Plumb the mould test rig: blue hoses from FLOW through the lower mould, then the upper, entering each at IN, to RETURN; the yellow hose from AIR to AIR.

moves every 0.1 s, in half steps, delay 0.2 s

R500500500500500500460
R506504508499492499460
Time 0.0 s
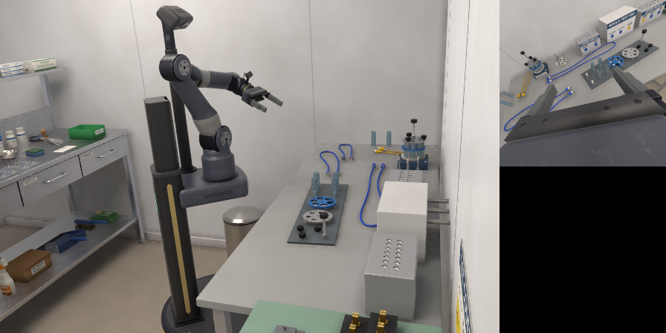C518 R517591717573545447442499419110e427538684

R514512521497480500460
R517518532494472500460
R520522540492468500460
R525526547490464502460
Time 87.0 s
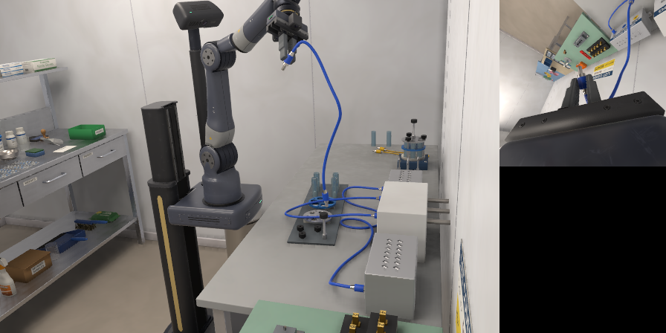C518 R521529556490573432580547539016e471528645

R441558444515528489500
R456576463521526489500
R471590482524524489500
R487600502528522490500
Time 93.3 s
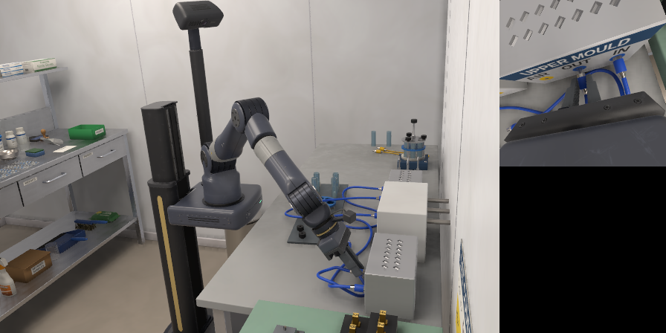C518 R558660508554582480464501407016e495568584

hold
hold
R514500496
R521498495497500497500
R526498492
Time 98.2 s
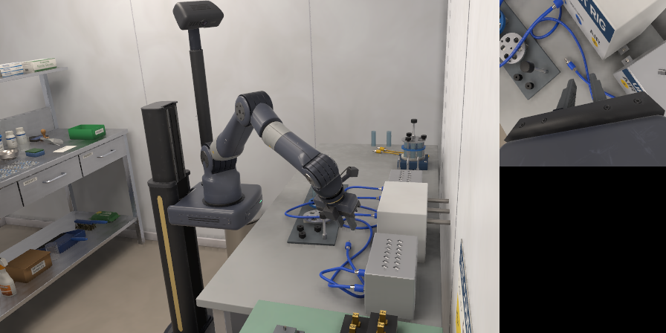C518 R557645543533585540578499438028e498564589

R501534523510464498500
R500538521510466498500
R501534520508470497500
R501528517508474497500
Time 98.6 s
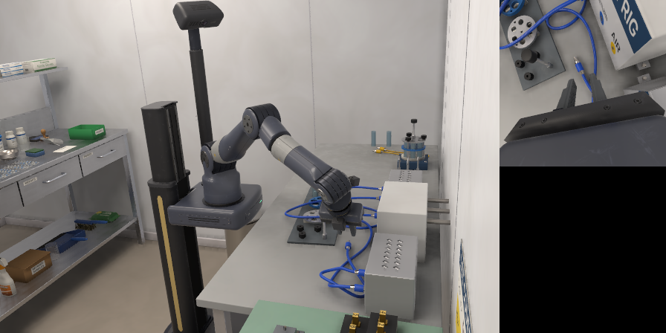C518 R558653548522582553592501461028e503574585

R501516511506484497500
hold
hold
hold
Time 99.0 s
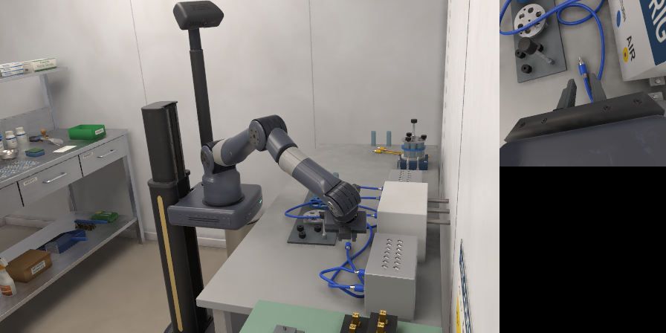C518 R558658551515579560597500476028e506582583

R501510511
R501522523
R503530530
R504532531500502500500
R504526528
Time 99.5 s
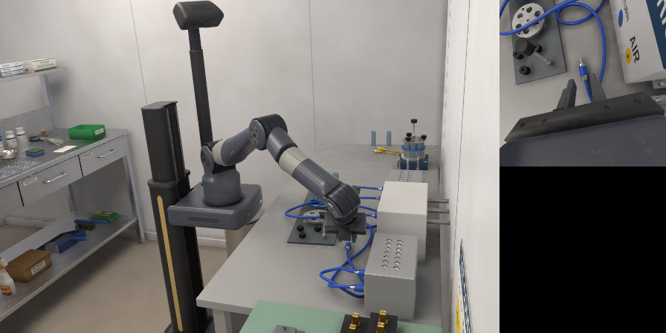C518 R558661553515579560597500476028e507581583

R502520521
R502518515
R501516514
R499510510
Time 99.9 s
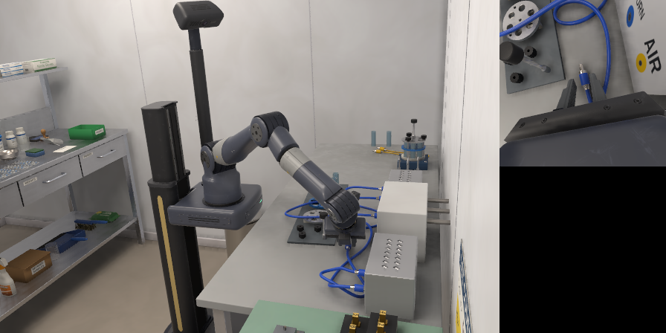C518 R559667559515579560597500475028e508580585

hold
hold
R499498501500500500472
hold
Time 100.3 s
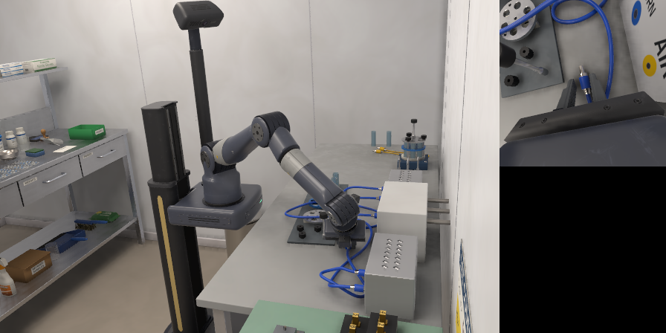C518 R560670561515579560597500475028e509580585

hold
hold
R499494501
R499476501
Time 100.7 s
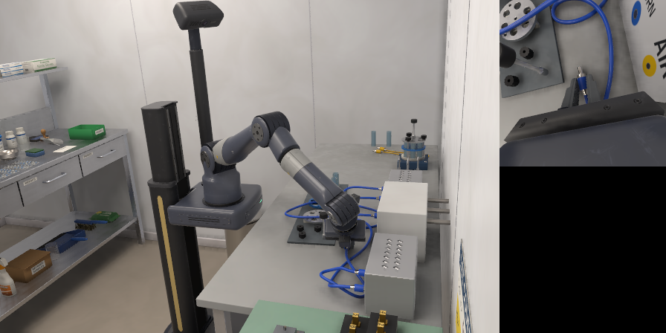C518 R560669561515579560597500475016e509580585

R502456504499502501500
R506448511496514502500
R509448517494526503500
R511458521494532503500
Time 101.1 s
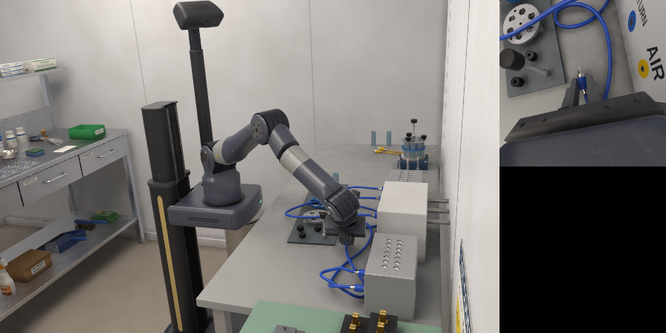C518 R560665561515579559597501474016e508577586

R515470522493536502500
R515478519494536500500
R514478518494536500500
R513480515496538502500
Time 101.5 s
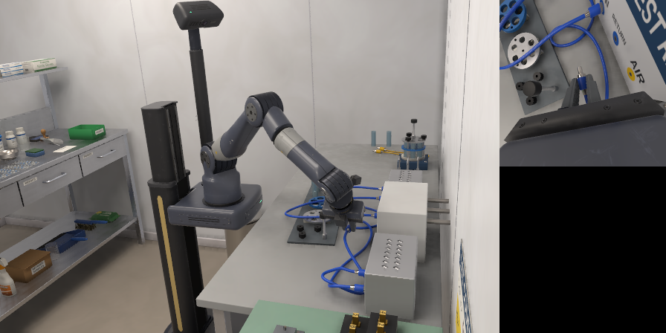C518 R563656565526582551588501453016e505565593

R513480515496538502500
R513482515496536499500
R513484515496536499500
R515484513497538500500
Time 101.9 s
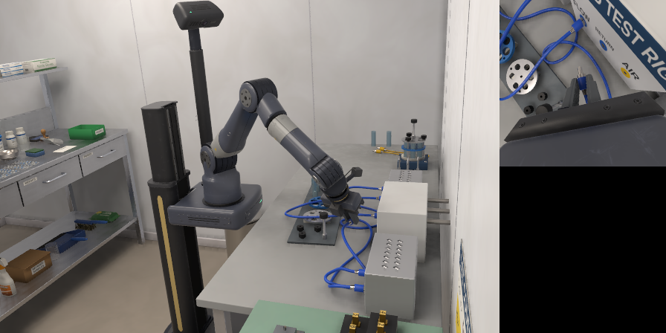C518 R566652568538584539572500430016e501555600

R515484513497538500500
R515486513497536497500
R516488512498536496500
R516492509498538496500
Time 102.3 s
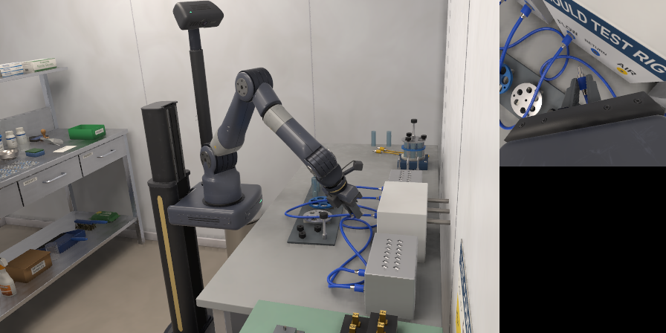C518 R570649571547584525549498413016e499548608

R517496508498538496500
R517500505501538496500
R516506503501536496500
R511512499501536496500
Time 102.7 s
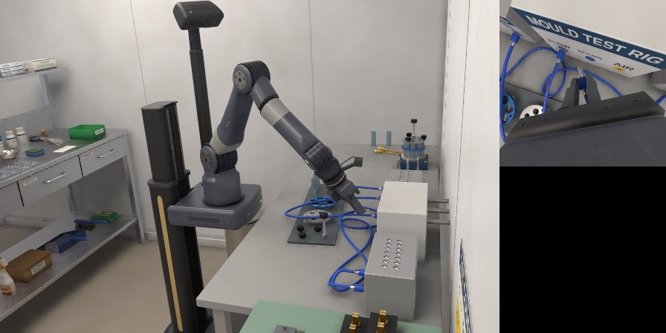C518 R573648573555583509523496403016e497544614

R508514500501536496500
R506514500504536496500
R503516500504538496500
R501524499503536494500
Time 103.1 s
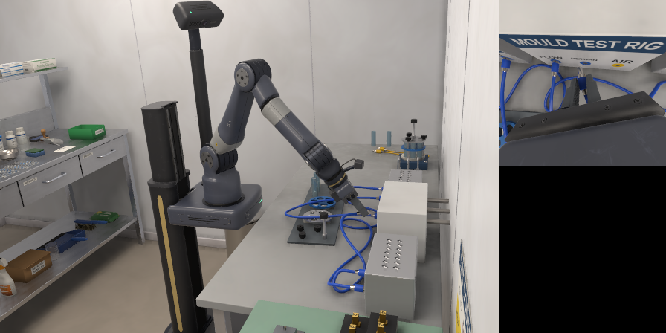C518 R576650573558581495496497400016e499543617

R504528501501534496500
R504534504501522499500
R505536507500510500500
R502522504
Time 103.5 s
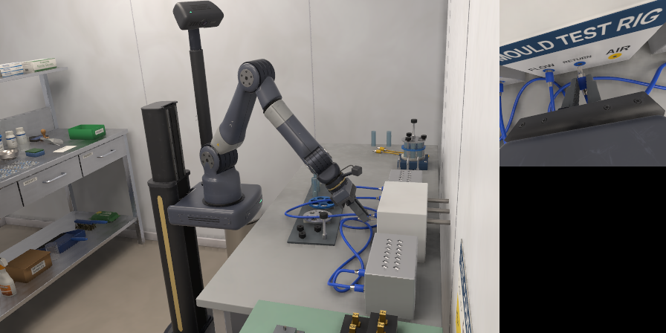C518 R578656573557580481469500405016e502544619

hold
hold
R506500497
R512500495
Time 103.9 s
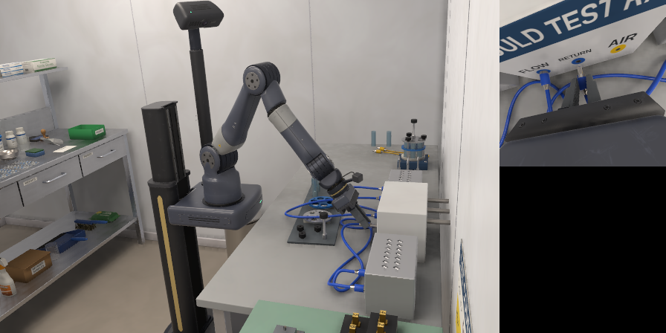C518 R578661574556580479465500406016e505546618

R515500495
R514498494
R514498494
R512498495
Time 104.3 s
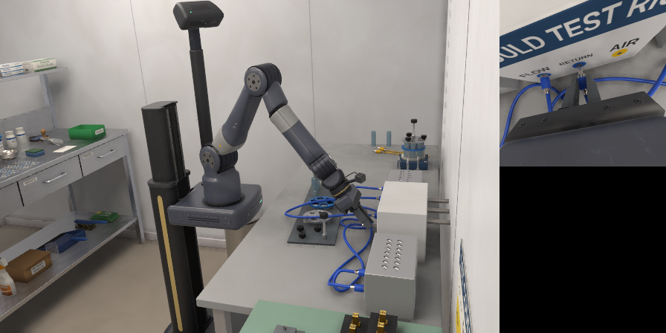C518 R581661573557580479465500406016e506548617

hold
R507498498
hold
hold
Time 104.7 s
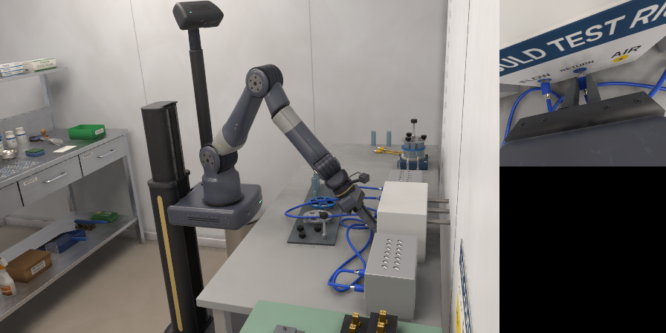C518 R583661572556580479465500406016e508548617

R508498497500498497500
R515498495
R521498492498500496500
R526498492
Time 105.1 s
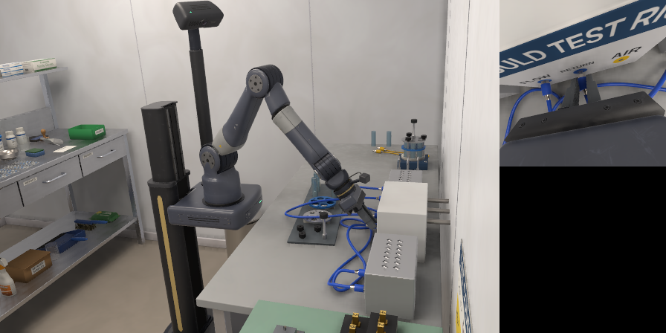C518 R583661572557580479465500406016e508549617

R531498490
R531498490498500496500
hold
hold
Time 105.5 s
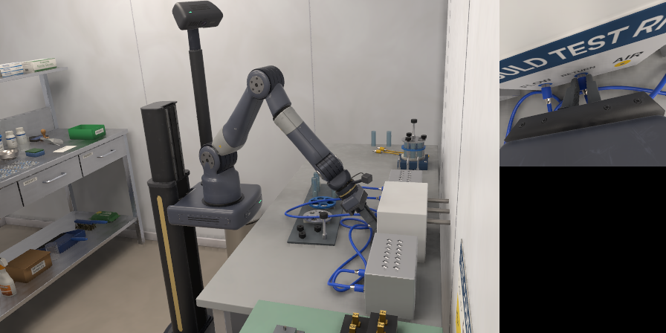C518 R585661571557580479465500406016e509550616

R521498492
R512498495498500496500
R503498500
R494498503499500499500
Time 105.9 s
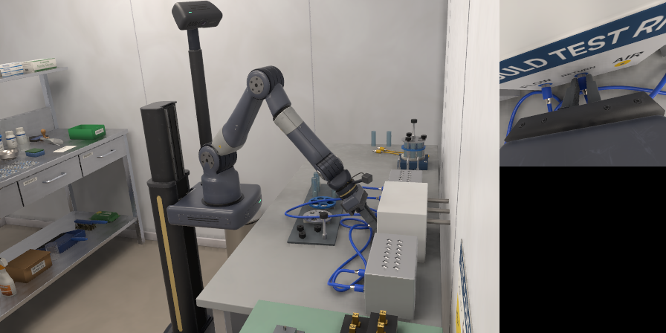C518 R585661571557580479465500406016e509550616

R494498503
hold
hold
R494498503501498501515
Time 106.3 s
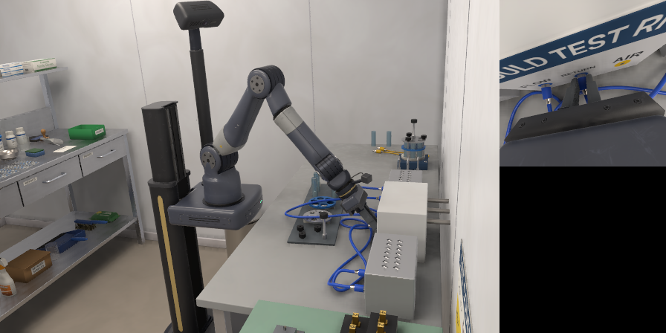C518 R585661571557579478465500406016e508549617

hold
hold
hold
hold
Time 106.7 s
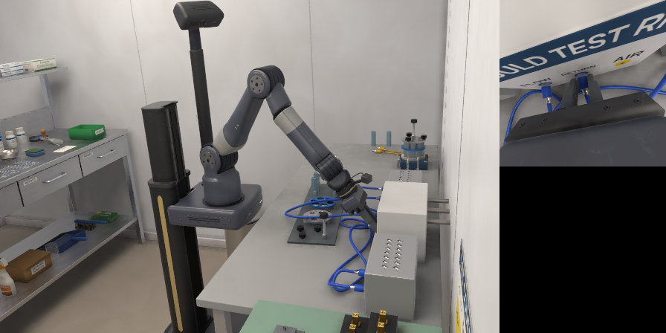C518 R584661571557580479465500406025e508549617

hold
R492490503
R481474507
R470454516500496500500
R459440528499486501500
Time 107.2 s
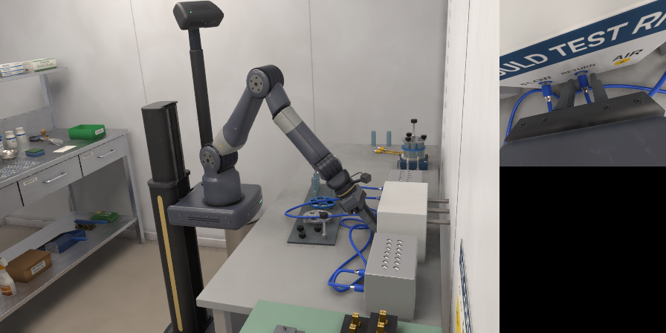C518 R584660572557580479465500406031e507548617

R458436535497478503500
R465446539497470506500
R475456542497464506500
R484464545497464506500
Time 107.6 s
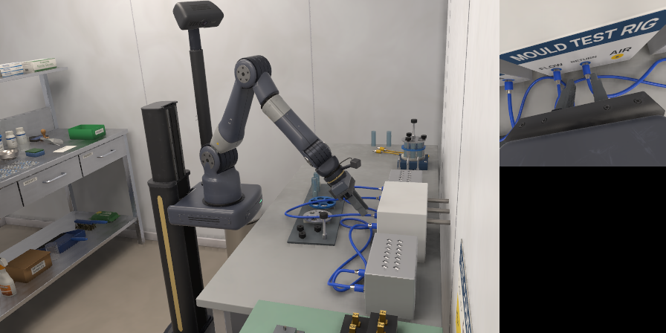C518 R576649577558580484474499403031e497540623

R492474544497464506500
R497480545497462506500
R502486545499462504500
R505490545499464504500
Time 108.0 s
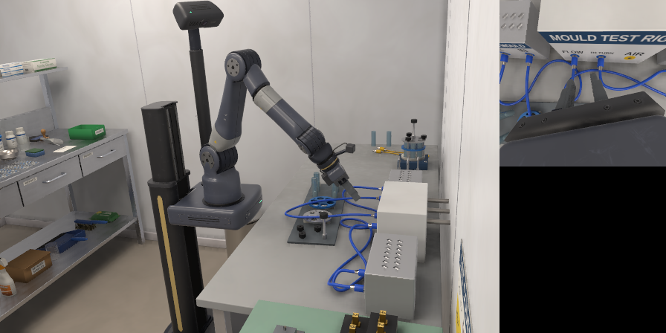C518 R572641586557582497501496400031e491536628

R509494546500464506500
R511494548500464506500
R512496546500464506500
R512498546500462503500
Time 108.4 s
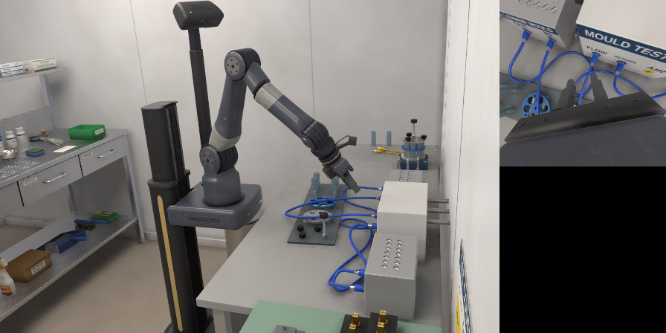C518 R574638596552584512529496404031e491535629

R514500545500462503500
R514500545500464503500
R514500547502464504500
R514498545502464504500
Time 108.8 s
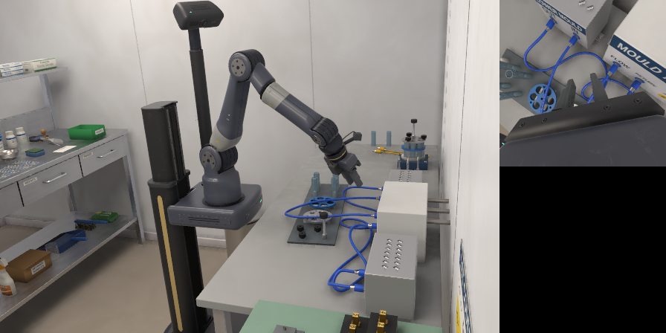C518 R577638606544586525554496416031e495537630

R514498545500462503500
R512500543501462501500
R512500543501464501500
R512500543501464501500
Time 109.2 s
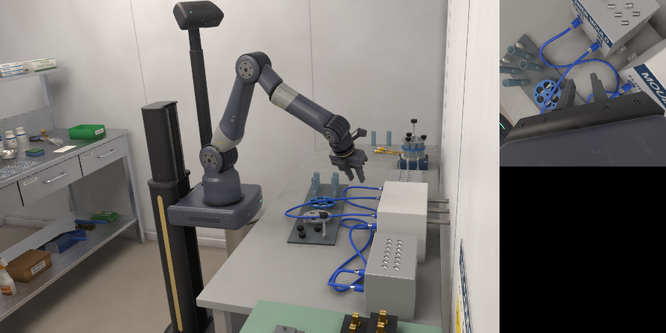C518 R580638616533587536576499434031e500539630

R514498545501462501500
R514498545501462501500
R512498543501464501500
R512498543501464501500
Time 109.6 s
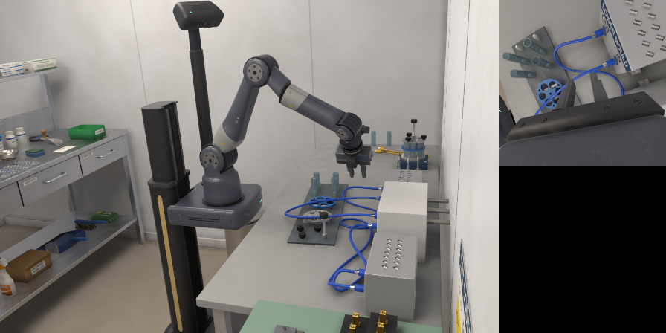C518 R583638626520587545591500458031e506542631

R512498543501464501500
R512500543500464500500
R511500545500462500500
R512498546503462500500
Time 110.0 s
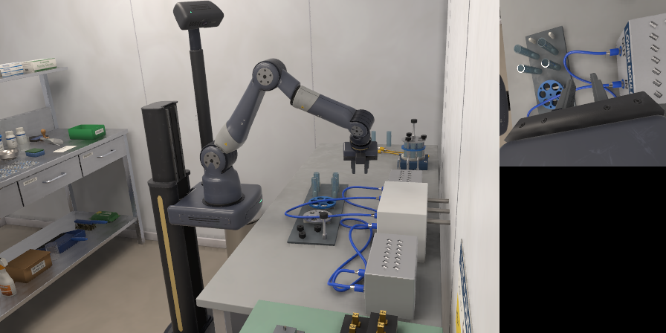C518 R586638635506587549599502485031e513546633

R512498543503462500500
R511500542503464500500
R512498543503464500500
R514498545503464500500
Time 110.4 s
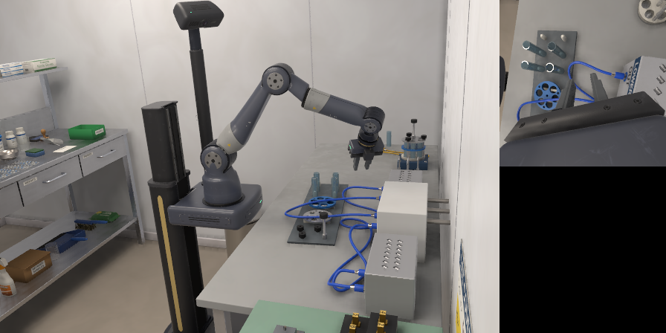C518 R589638645492586550599502514031e520551636

R512498543503464500500
R511500545503464500500
R512498543503466500500
R510498539503468500500
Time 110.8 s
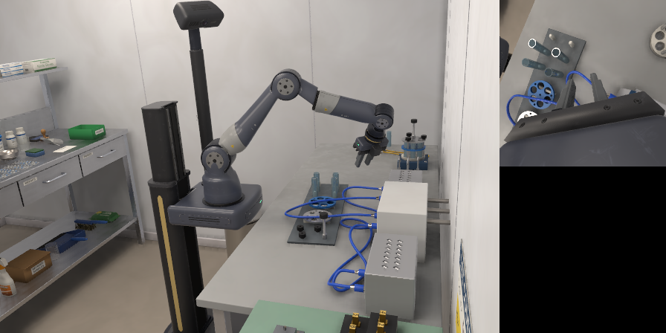C518 R592638655478585547592501540031e527557641

R506498527501476499500
R501500511
hold
hold
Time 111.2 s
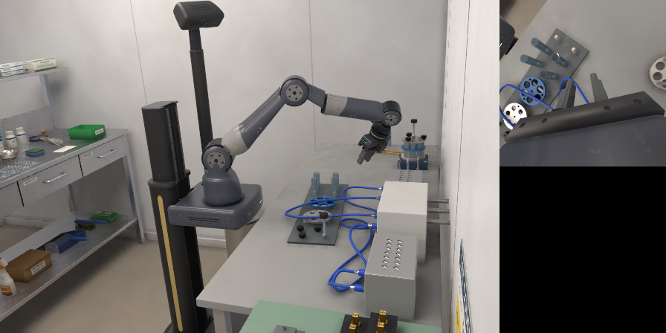C518 R595638663468585542580500560031e533563646

hold
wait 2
R497496497
hold
R496498499
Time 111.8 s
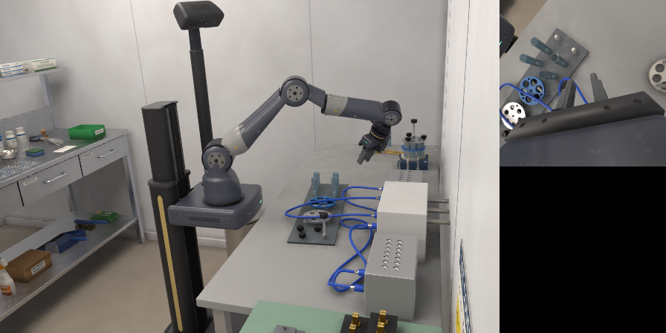C518 R595638663468585542580500561031e533563646

hold
hold
B500501500
B500504500
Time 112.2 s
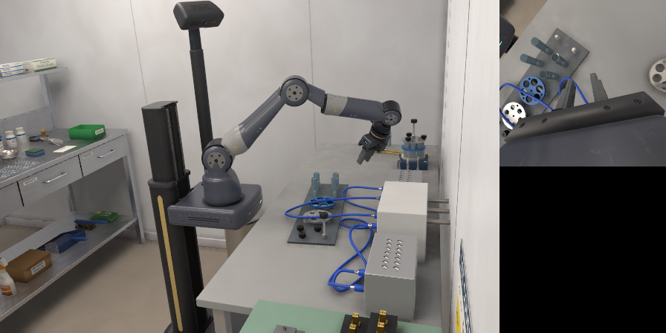C518 R595638663468585542580500561031e533563646

B500511500
B500519500
B500527500
B501535499
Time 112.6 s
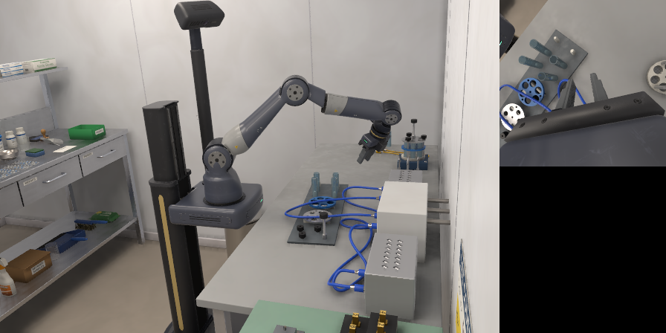C518 R596638665468585542580500561031e534563648

B501541499
B501548499
B500553500
B500559500
